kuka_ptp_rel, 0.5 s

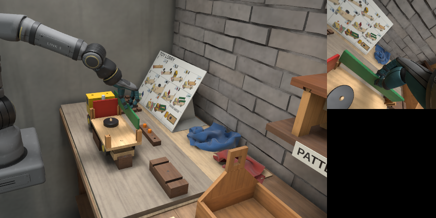R joints 63 -7 43 116 22 33 -24, 472 -92 188, 3 2 -100, 99 -15 3, 1, tips 13 31 105, 21 44 106, 6 46 105. Torso joints 472. Camera 147 -914 576, 45 79 -41, 88 -47 6

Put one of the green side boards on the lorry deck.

PTP_REL {A1 0.10, A2 -0.06, A3 1.28, A4 1.07, A5 -2.64, A6 -2.03, A7 1.97}
GRIP(0.0)
